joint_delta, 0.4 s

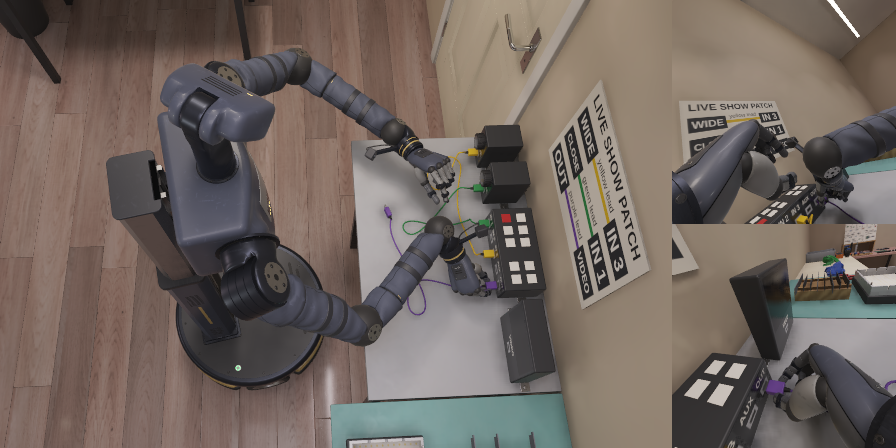R joints 37 15 -49 73 -17 -98 154, 642 -241 841, 68 -14 -72, -24 -97 -3, 5, tips 13 33 124, 15 61 125, 7 45 63, -10 42 56, -22 42 51. L joints 46 34 -70 86 7 29 59, 549 -33 991, 21 -88 -44, -29 37 -88, 13, tips 15 -27 124, 15 -67 126, 6 -44 74, -10 -40 66, -21 -39 59. Torso joints 734. Base. Camera 109 -556 2322, 12 36 -93, 97 -24 3

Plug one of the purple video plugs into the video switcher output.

R507490517479508523516495t508533485i507467483m500500500r500501500l501500500 L502498499494500503502499t500500500i500500500m500500500r500500500l500500500 B500500500
